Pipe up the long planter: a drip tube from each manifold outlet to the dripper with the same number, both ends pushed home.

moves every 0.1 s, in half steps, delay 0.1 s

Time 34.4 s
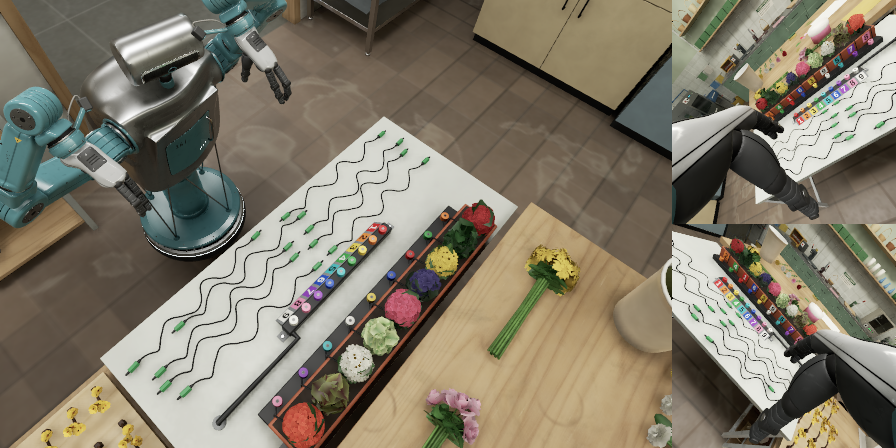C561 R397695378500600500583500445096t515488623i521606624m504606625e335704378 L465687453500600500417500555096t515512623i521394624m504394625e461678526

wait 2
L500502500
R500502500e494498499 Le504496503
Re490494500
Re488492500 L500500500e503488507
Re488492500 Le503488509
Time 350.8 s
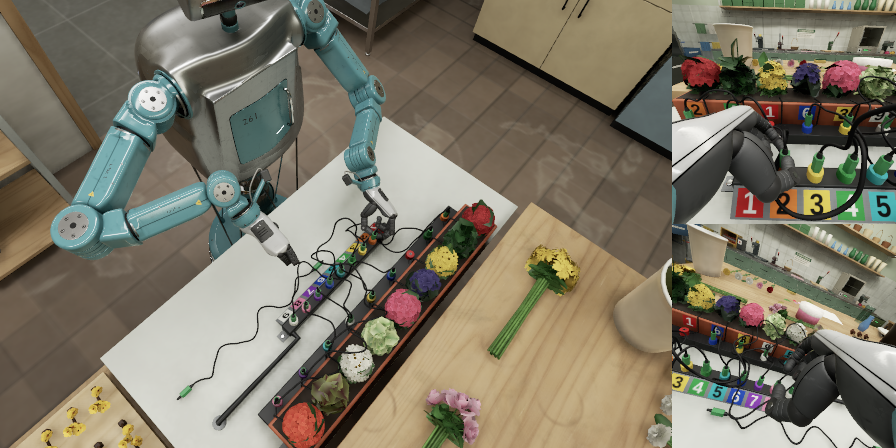C561 R484725361533594510554490416012t518528606i518566608m506544574e385691353 L539758389477573436408504538002t519466606i518442608m507456567e536735501

L502496502487500508500t499505501i499494500m500500502e499504518
L502492502482500509500t500502500i500496500m500500502
L500492500480500511500
L500494500482500511500t500499500i500498501m500500502
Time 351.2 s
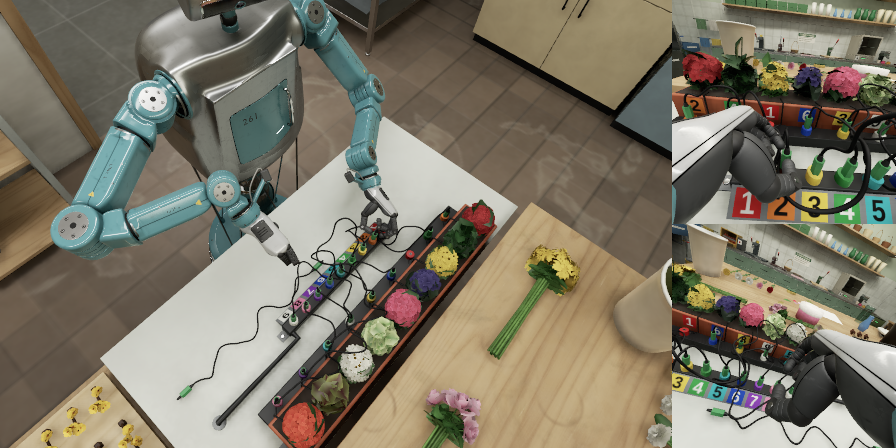C561 R484725361533594510554490416012t518528606i518566608m506544574e385691353 L539757389474567430407503537010t518471607i518435607m507456573e536736504

L502492502482500509500
L500494502482500509500i500500501
L500494500482500509500i500502500
L500496500
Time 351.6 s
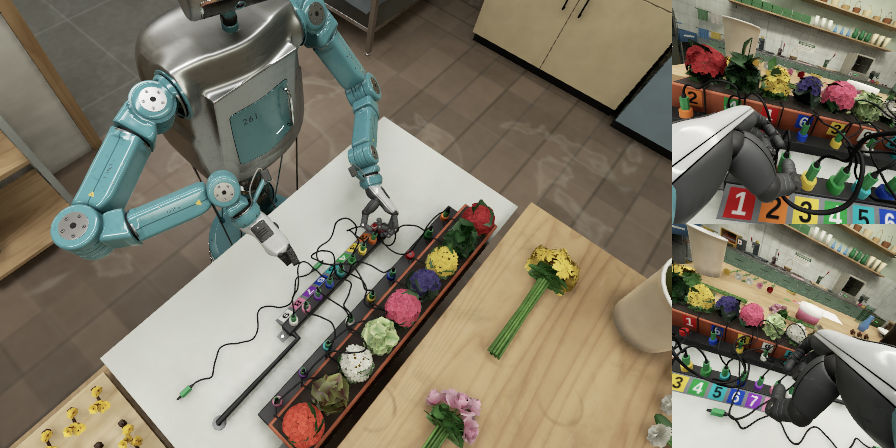C561 R484725361533594510554490416012t518528606i518566608m506544574e385691353 L539755389469555422407500537010t518470606i518434608m507456574e533738508

L500498500496500501500i500502500
hold
hold
hold
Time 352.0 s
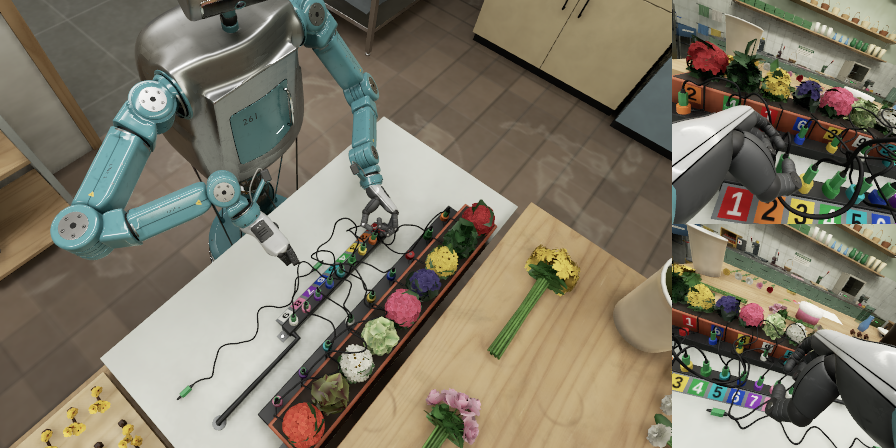C561 R484725361533594510554490416012t518528606i518566608m506544574e385691353 L539754389468550420407500537008t518470607i518436608m507456575e532739509

L501500496t500497500i500504500
L503498494500502500500t500496500i500505500
Li501505500
Lt500497500i501505500
Li501505500
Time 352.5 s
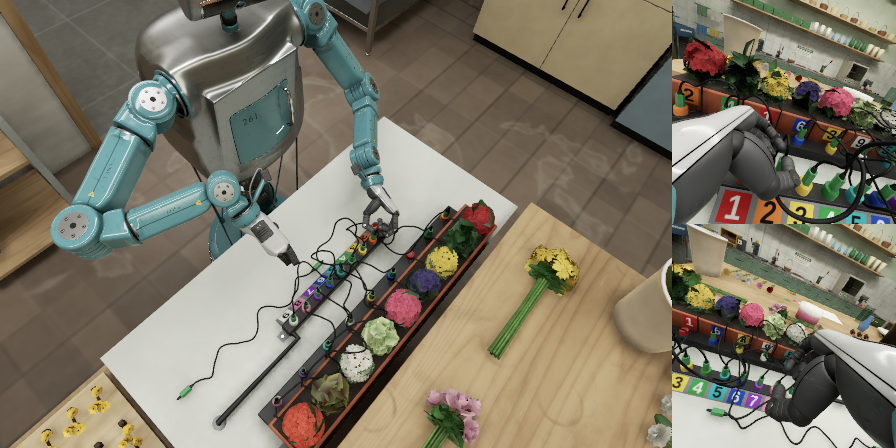C561 R484725361533594510554490416012t518528606i518566608m506544574e385691353 L539754388467550420408500538003t518466607i518440608m507456575e533738508

Lt500498500i500505500
L498506502t500498500i500505500
L495512505t500502500i501505499e499500506
Lt500497497i501505497m500500499
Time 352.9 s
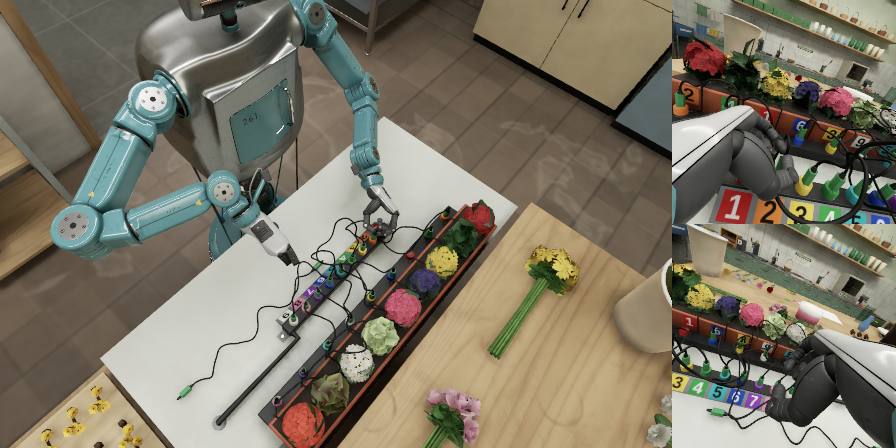C561 R484725361533594510554490416012t518528606i518566608m506544574e385691353 L539754388467550420408500538000t518464607i519445609m507456575e533738509

L500510502t501486491i503514490m500500497
Lt503476484i505520483
Lt503473482i505523481m500500497
L502510502m500500497
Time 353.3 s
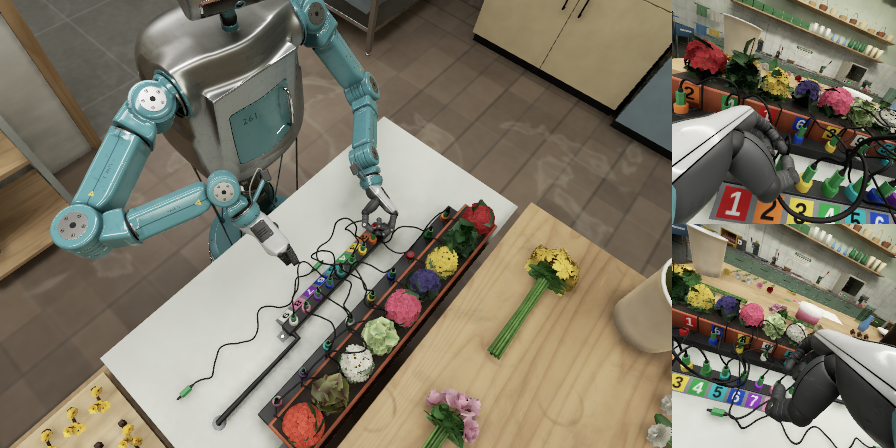C561 R484725361533594510554490416012t518528606i518566608m506544574e385691353 L539755388467550420408501538000t518466606i519447608m507456572e533738509

L502518502m500500497
L503526505m500500497
L503534507t503477484m500500497
L503538507
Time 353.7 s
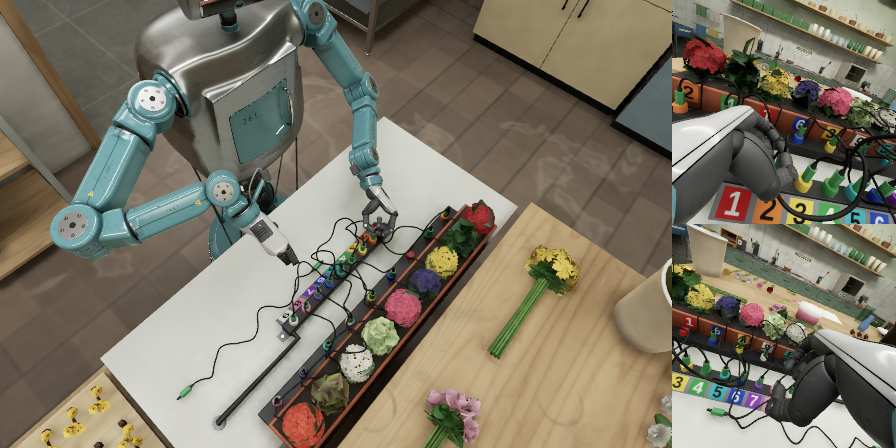C561 R484725361533594510554490416012t518528606i518566608m506544574e385691353 L539755388467549419408501539000t519462604i520448607m507456569e532738509

L503540507m500500497
L503542507
L505542509m500500497
hold
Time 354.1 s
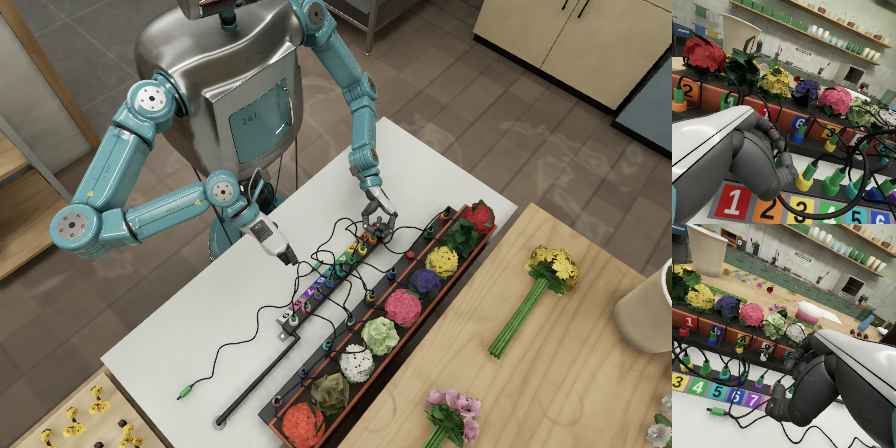C561 R483725361533594510554490416012t518528606i518566608m506544574e385691353 L538756388467548419408502539000t519462604i520448607m507456565e532739509

hold
L503522507m500499499
L502510502
L500500500504498503500
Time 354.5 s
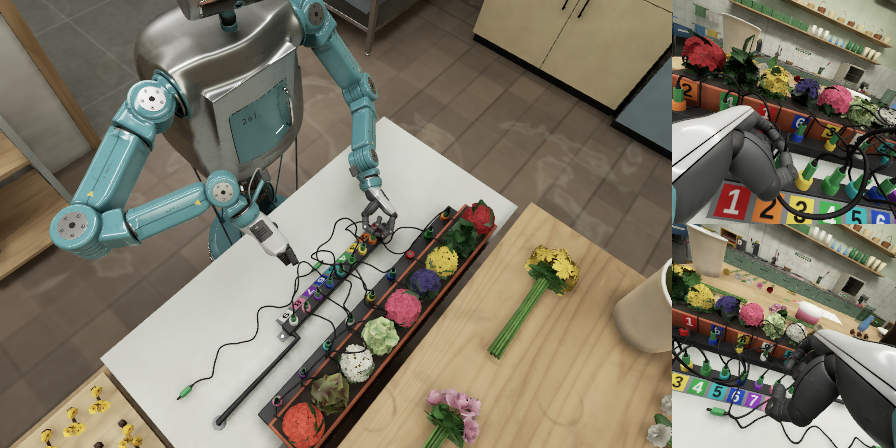C561 R483725361533594510554490416012t518528606i518566608m506544574e385691353 L538756388467549419408501539000t519462604i520448607m507456563e532739509

L500492500
L500492498
L500492498
hold
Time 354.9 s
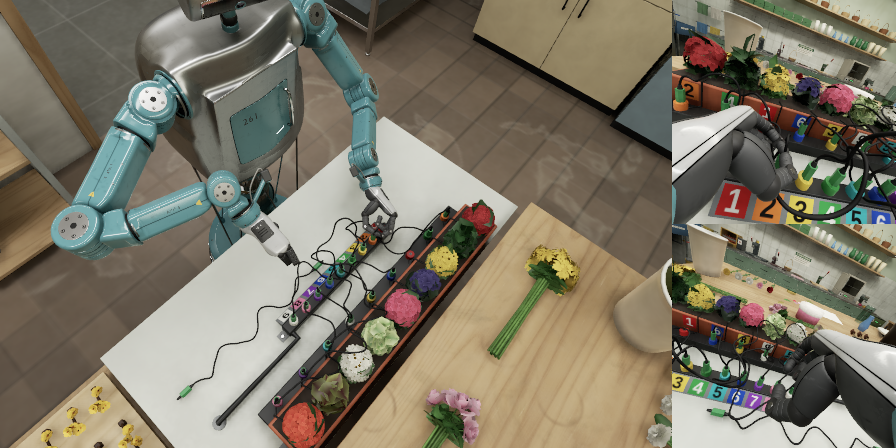C561 R484725361533594510554490416012t518528606i518566608m506544574e385691353 L538756388467550420407499538000t518462605i519448607m507455563e532739508

hold
R484506483495500507500 L500496500t503479487i505520484m500500501
R467512465490498515500 Lt501491496i501506494m500501505
R454518446487496520500 Lt499508501i498488499m500502508
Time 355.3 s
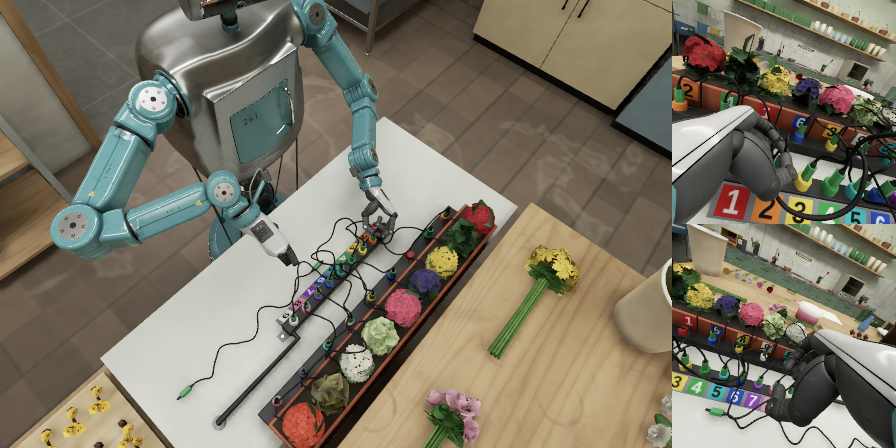C561 R483725359531595509554490416012t518528606i518566608m506544574e385691353 L538756388467550420407500538000t518462605i519448608m507455563e532739508

R445524435484494524500 Lt499514502i498481500m500501505
R440526428482494526500 L500498500502500500500t499517502i497480500
R439526426480494527500 L502504502t499512501i498486500m499500505
R439524426480494527500 L504496511t500505500i499492500
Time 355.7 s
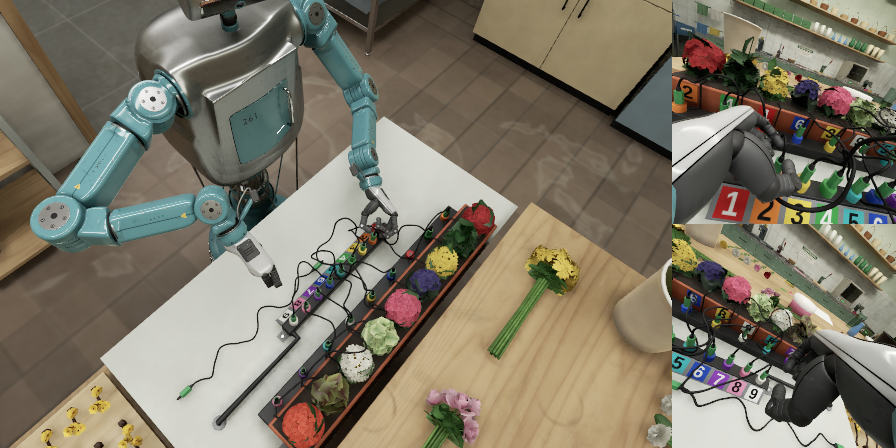C561 R471730346515599499559490420012t518528606i518566608m506544574e376687355 L538755388467550420407500538014t517473607i517431607m507457569e532739508

R439526426480494527500 L509486522
R439526426480496527500 L510478528t500499499i500499500
R439526426480496527500 L512476528i500502500e522484528
R440526428480494527500 L512470530i501504500e526480528
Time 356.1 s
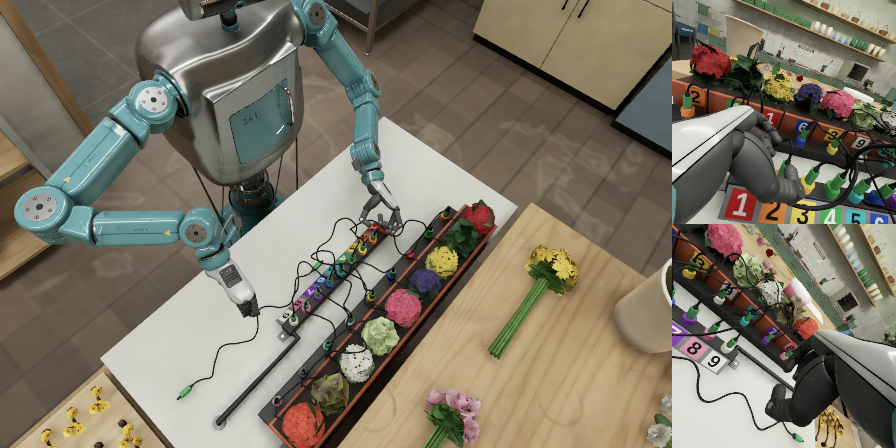C561 R457736329495599484564491424012t518528606i518566608m506544574e370684358 L540752391467550420407500538023t517478607i516424607m506457574e534737512

R438528428480494527500 L511464532
R438528428480494527500 L509454536502502498500
R439526426480494527500 L502446541507502497500i500501500
R439528426480494527500 L484448548514506490500
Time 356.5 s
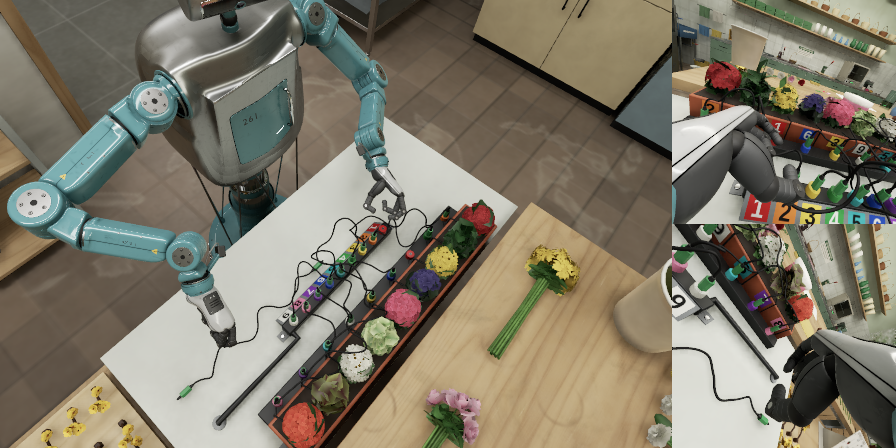C561 R443741313477592469569493428012t518528606i518566608m506544574e367683360 L542744398467551420408500538020t516478606i517428607m506457574e539733518

R440530428482496528500 L463458555523510483500
R445538437482496524500 L453466557527512482500e534458515
R454548446485496520500 L453470553527512484500
R466560458487496516500 L463476543523510485500
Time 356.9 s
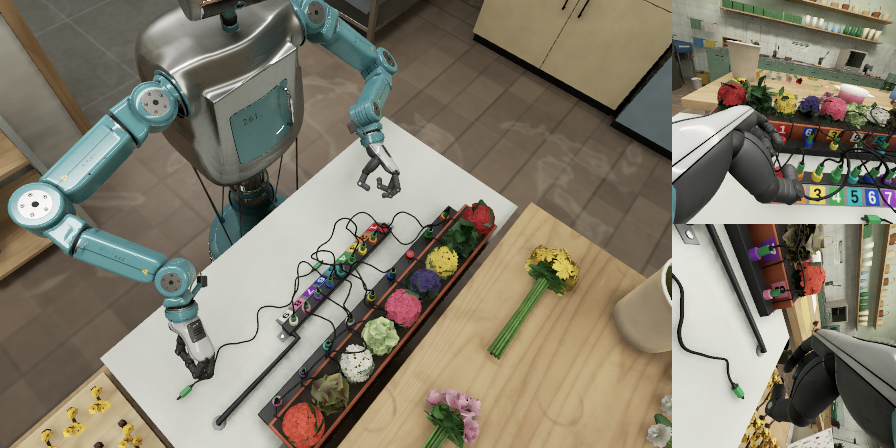C561 R429748297461581456572498431012t518528606i518566608m506544574e366684360 L536735410469565430410503543020t516477606i517428607m506457574e546725523

R476564472492498511500e517520493 L471484530518508489500
R486560486495498505500e517518493 L486492514
R495548493 L495498503
R500530500
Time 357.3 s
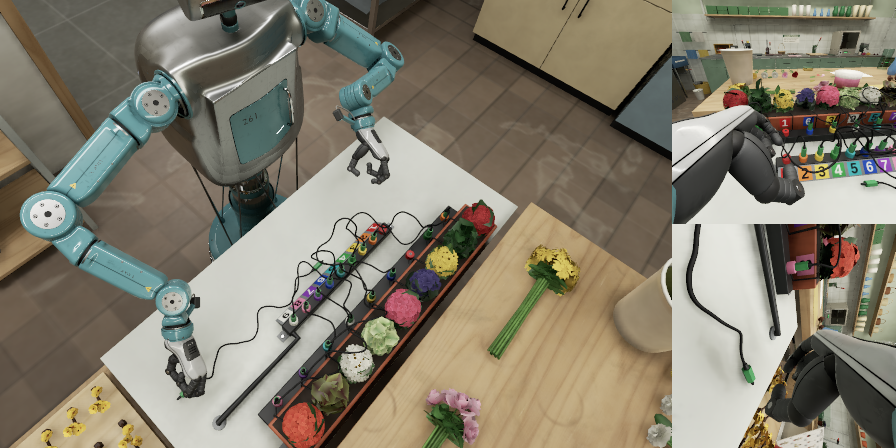C561 R423760291455574451574500432012t518528606i518566608m506544574e370688359 L530731417471575441413505549020t516477606i517428607m506457574e549721522

R500510500
hold
hold
hold
L487506494507502495500t501498500i500502500
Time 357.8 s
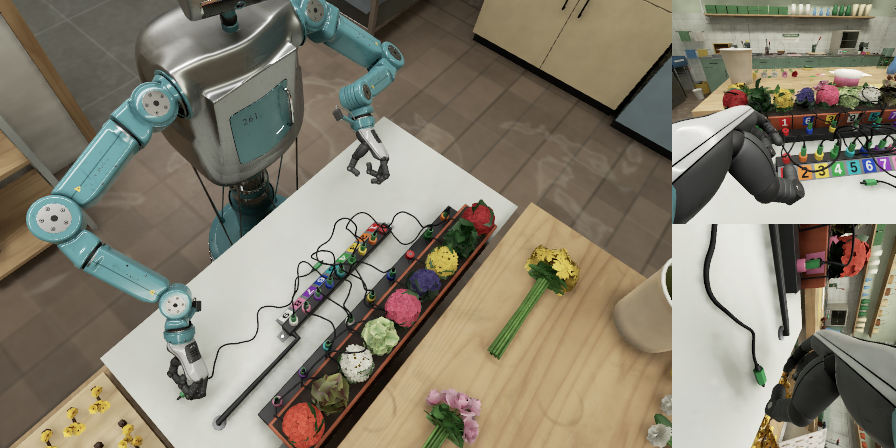C561 R423764290455574450574499433012t518528606i518566608m506544574e371690359 L530732417471575441413504549020t516477606i517428607m506457574e549721522

L472512486513506492500t501496500i500505500
L457518477520508487500
L448522472525510482500t500497500i500504500
L442524469527512480500
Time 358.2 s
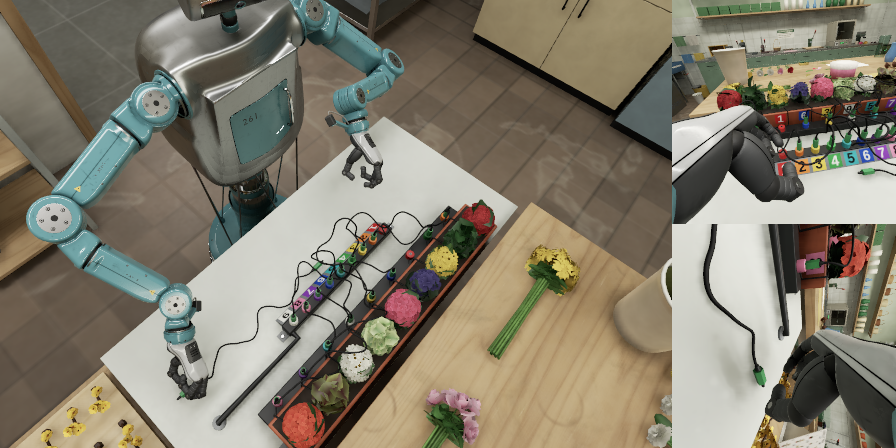C561 R423764290455574450574499433012t518528606i518566608m506544574e371690359 L525734415473582449415505552015t517474606i517432607m506457574e549723514

L440526467529512480500t500498500e484498396
L438528466531512481500t500497499i501506498m500500499
L436530466532514479500t500501500i500501500m501500500
L435536462529514480500t501497499i501504499m500500499
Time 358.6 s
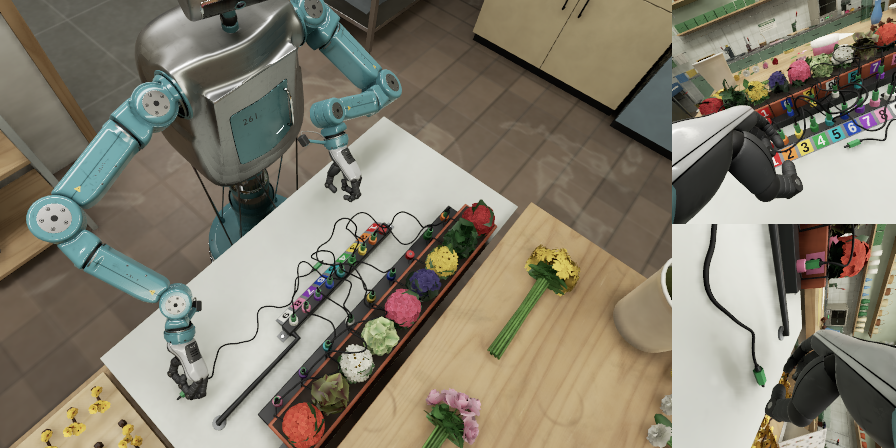C561 R423764290455574450574499433012t518528606i518566608m506544574e371690359 L513740409483594470421505560011t517472606i518435607m506457574e545723492

L434544455529512480500t500501501i499498501m500499501
L436556446527510482500t500500501i500498501e439492412
L438564440523510483500e436488419
L451566436518510487500e446476429
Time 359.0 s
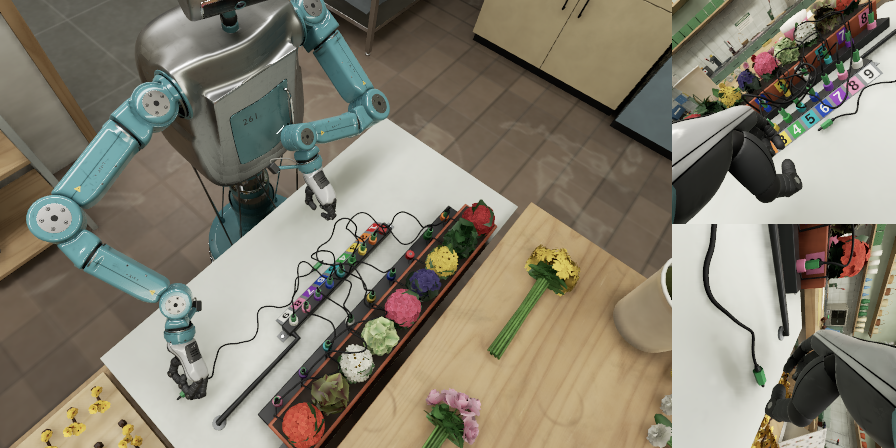C561 R423764290455574450574499433012t518528606i518566608m506544574e371690359 L499750400496600492427502568010t517471606i518435607m506456574e533722471

L468560434514506490500e451476440
L496542437509504495500e464482460
L519526442e479486477
L535512447
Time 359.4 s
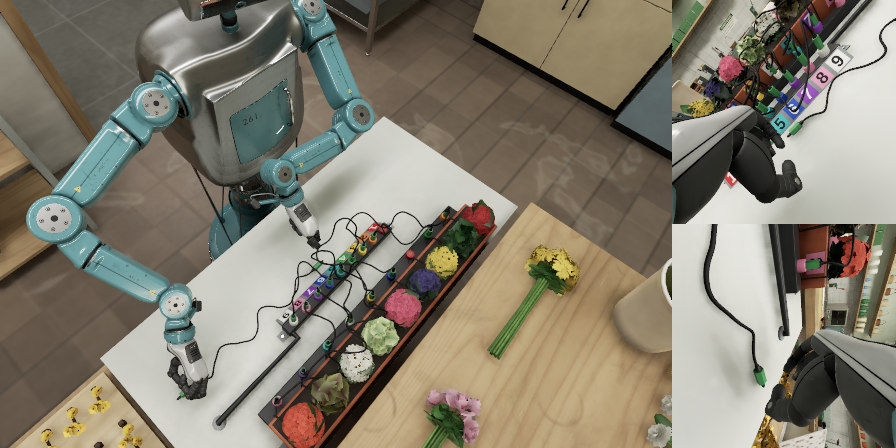C561 R423764290455574450574500433012t518528606i518566608m506544574e371690359 L492762387504600504431500572011t517472607i518434608m506456575e522718458

R500500500 L538508453
L535506459
L530504466
L517502480
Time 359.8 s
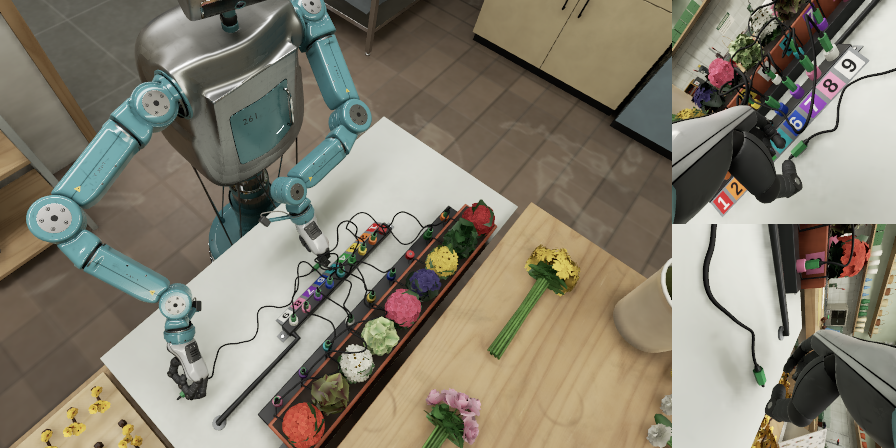C561 R423764290455574450574499433012t518528606i518566608m506544574e371690359 L500765377503600504431499572011t517472607i518434608m506456575e520715455

hold
hold
L500500500
R500502500 L500502498
R500514498 L497508495497496495500
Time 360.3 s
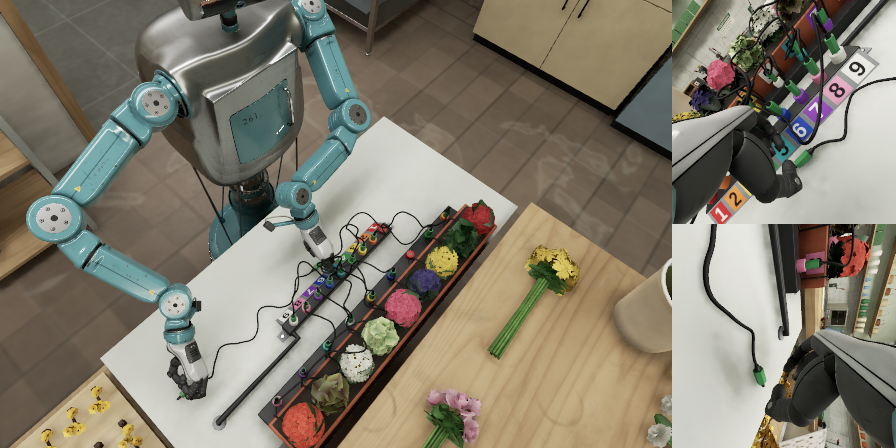C561 R423764290455574450574499433012t518528606i518566608m506544574e371690359 L502765374503600504431500572011t517472607i518434608m506456575e520714455

R500528498500502502500 L493518495491494491500
R500538498 L489526492490494488500
R500538500500502500500 L489530492488492488500
R500532500 L488526498m500501500
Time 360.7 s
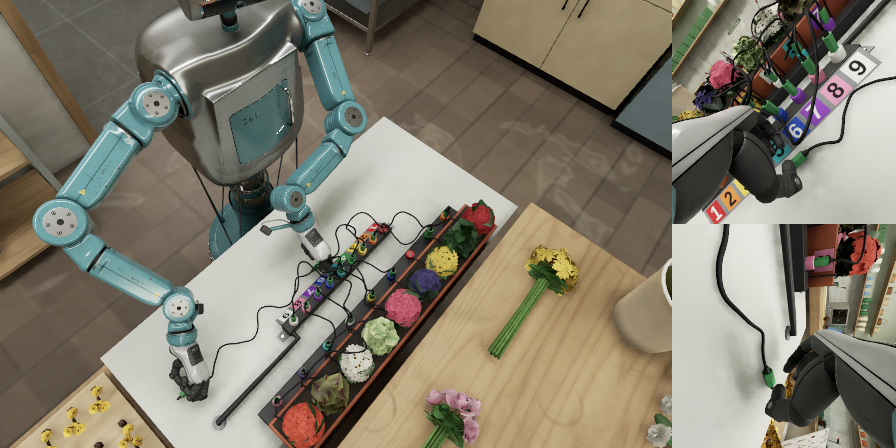C561 R423769290454574451573500432012t518528606i518566608m506544574e373693358 L501768373509600499429507570011t517471607i518434608m506456575e516716454

R500522500 L489520504496498497500
R502512500 L491510509
L490504511502500500500
L491506509505500505500m500500499
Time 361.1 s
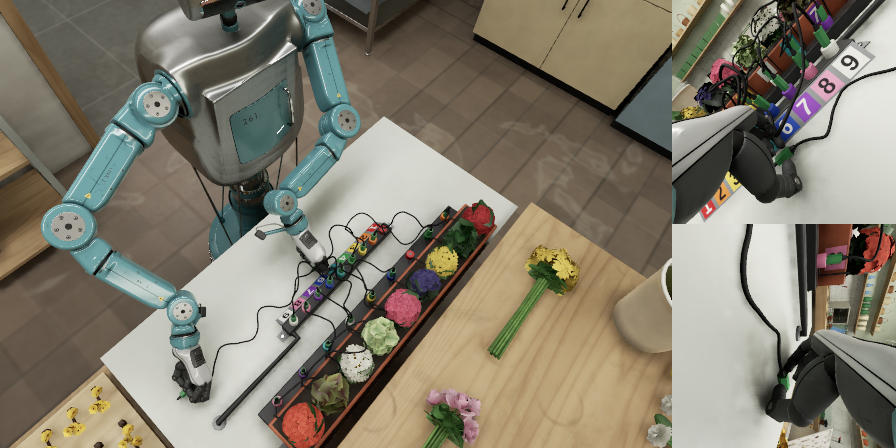C561 R423773290454574451573500431011t517528606i518566608m506544574e375695358 L498772373512599495427513567011t517472607i518434608m506457575e513719455

L493508505511500510500
L498510502512500512500
L498508500510500512500e501492494
Lm500500501
